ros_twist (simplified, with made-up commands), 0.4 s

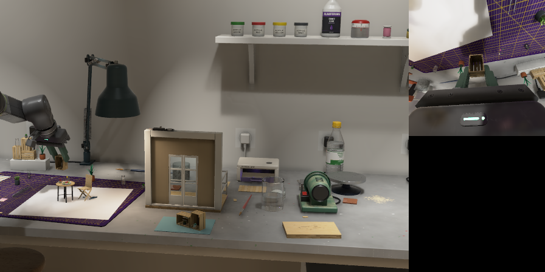R 735 30 104, 50 -8 -86, 15 99 0, 33. Base. Camera -1122 -943 624, 95 24 -21, 24 -97 1

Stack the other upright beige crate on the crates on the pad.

twist: {linear: {x: -0.161, y: -0.160, z: 0.067}, angular: {x: 0.00, y: -0.01, z: -0.13}}
gripper: {position: 0.031}
cmd_vel: {linear: {x: 0.000, y: 0.000}, angular: {z: 0.000}}
